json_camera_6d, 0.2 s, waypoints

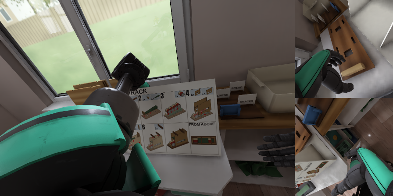R 347 138 367, -87 24 44, 50 53 69, 96, tips 15 -12 123, 21 106 124, 4 106 125, -13 107 122, -28 104 102. L -20 6 796, 7 80 60, -98 -5 18, 67, tips 15 -6 124, 22 -88 126, 4 -88 125, -12 -89 121, -27 -89 109. Base. Head 63 27. Camera 519, -26 -80 -54
{"right": {"position": [0.347, 0.138, 0.367], "rotation": [0.065, -0.812, 0.580, 0.496, 0.530, 0.688], "gripper": 0.096, "thumb": [0.015, -0.012, 0.123], "index": [0.021, 0.106, 0.124], "middle": [0.004, 0.106, 0.125], "ring": [-0.013, 0.107, 0.122], "little": [-0.028, 0.104, 0.102]}, "left": {"position": [-0.020, 0.006, 0.796], "rotation": [-0.170, 0.600, -0.781, -0.983, -0.046, 0.179], "gripper": 0.067, "thumb": [0.015, -0.006, 0.124], "index": [0.022, -0.088, 0.126], "middle": [0.004, -0.088, 0.125], "ring": [-0.012, -0.089, 0.121], "little": [-0.027, -0.089, 0.109]}, "base": [0.000, 0.000, 0.000], "head": [1.106, 0.463]}

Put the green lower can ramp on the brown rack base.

{"right": {"position": [0.347, 0.138, 0.367], "rotation": [0.065, -0.812, 0.580, 0.496, 0.530, 0.688], "gripper": 0.096, "thumb": [0.015, -0.012, 0.123], "index": [0.021, 0.106, 0.124], "middle": [0.004, 0.106, 0.125], "ring": [-0.013, 0.107, 0.122], "little": [-0.028, 0.104, 0.102]}, "left": {"position": [-0.049, -0.001, 0.773], "rotation": [-0.045, 0.580, -0.813, -0.995, 0.051, 0.091], "gripper": 0.079, "thumb": [0.015, 0.001, 0.124], "index": [0.021, -0.094, 0.126], "middle": [0.004, -0.094, 0.125], "ring": [-0.012, -0.095, 0.121], "little": [-0.027, -0.095, 0.107]}, "base": [0.000, 0.000, 0.000], "head": [1.106, 0.463]}
